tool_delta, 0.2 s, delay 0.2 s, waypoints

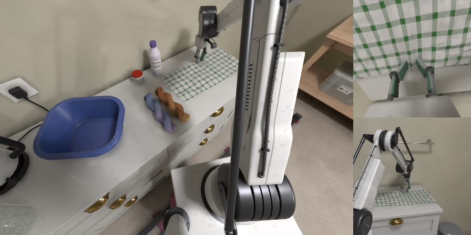R 148 553 763, 0 100 0, -78 0 -62, 25. Camera 1386, 0 86 52, 100 0 0

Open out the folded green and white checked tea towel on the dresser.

R500500502499500499497
